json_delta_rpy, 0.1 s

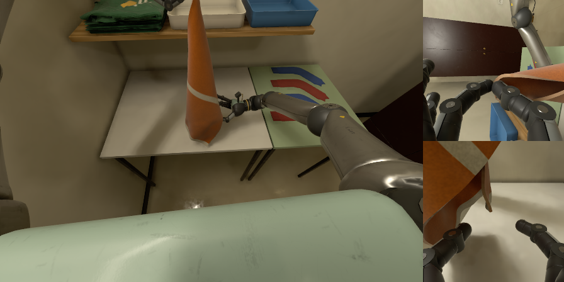R 628 -87 886, -10 99 -14, 99 10 3, 55, tips 0 -37 145, 23 103 129, 0 35 146, -23 102 129. L 583 -4 1355, -28 -93 -25, 4 25 -97, 0, tips 0 7 143, 23 -78 145, 0 -7 148, -23 -78 145. Base. Head -6 59. Camera 124 -8 1458, 51 -6 -86, -11 -99 0

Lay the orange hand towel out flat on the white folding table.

{"right": {"position": {"x": -1.1, "y": 5.5, "z": -0.2}, "rotation": {"roll": 0.0, "pitch": -0.2, "yaw": 0.0}, "grip": 0.44}}
